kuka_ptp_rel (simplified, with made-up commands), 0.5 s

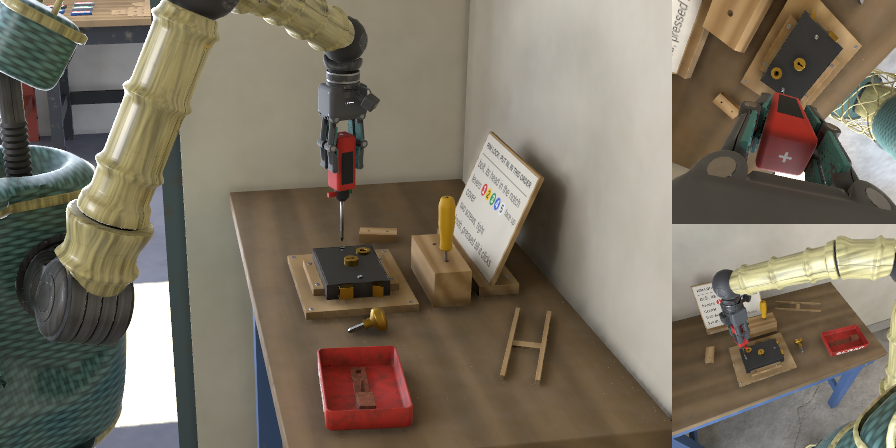R joints 160 8 29 101 -17 -66 125, 656 -36 234, -2 0 -100, -100 4 2, 42. Torso joints 467. Base. Camera -381 -1690 852, 49 79 -36, 85 -53 0

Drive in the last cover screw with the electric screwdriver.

PTP_REL {A1 -0.09, A2 -0.07, A3 -0.02, A4 0.13, A5 -0.03, A6 0.23, A7 0.05}
GRIP(32.0)
SET_torso({t1 1.1})
